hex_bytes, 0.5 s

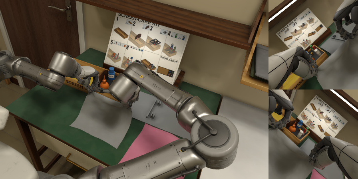R 29 664 665, 4 100 6, 32 -7 94, 0, tips 18 47 132, 25 62 134, 7 60 134, -11 46 60. L -140 664 753, 3 100 7, -59 7 -81, 0, tips 18 -46 133, 26 -60 135, 6 -58 134, -11 -46 60. Base. Camera 800, 6 65 76, 100 -9 0

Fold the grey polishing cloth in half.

84F84A5077967EE7EAFFB8008008008008008008008008008008008007A77D35088717ED801FF7800800800800800800800800800800800800800800800
